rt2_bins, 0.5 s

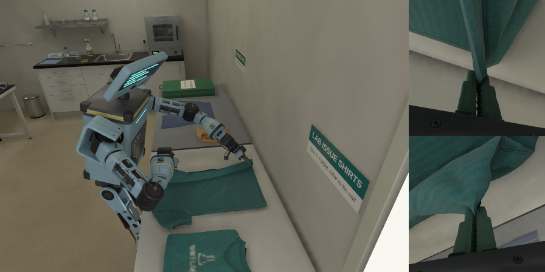R 249 3 119, -6 56 -83, -99 10 14, 3. L 720 168 59, 68 -1 -74, -14 98 -14, 4. Base. Camera 601 -1210 1042, -10 86 -50, 99 10 -3

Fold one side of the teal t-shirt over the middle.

0 117 183 157 121 116 132 248 125 142 140 134 131 130 241 128 128 128
